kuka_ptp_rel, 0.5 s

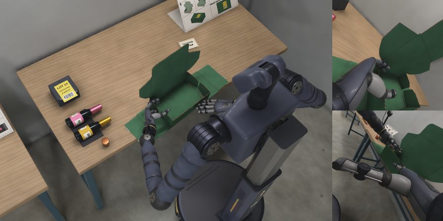R joints -22 45 -39 135 4 -34 15, 272 -77 796, 20 21 -96, 66 69 29, 96, tips 122 1 32, 27 144 96, 5 153 101, -17 145 97, -38 123 85. L joints -10 42 -20 108 120 -20 4, 443 132 880, 10 -99 -10, -98 -11 15, 63, tips 15 -8 124, 24 -86 125, 6 -85 125, -10 -40 66, -21 -39 59. Torso joints 714. Base. Camera -336 769 2502, 39 -34 -86, -60 -80 4

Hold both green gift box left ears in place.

R: SET_ring({ring_x -3.5, ring_y 0.9, ring_z -0.6})
L: PTP_REL {A1 -2.07, A2 -4.67, A3 3.89, A4 -1.51, A5 1.42, A6 -3.32, A7 -8.33}
L: GRIP(64.0)
L: SET_middle({middle_x 0.6, middle_y -1.5, middle_z 1.1})
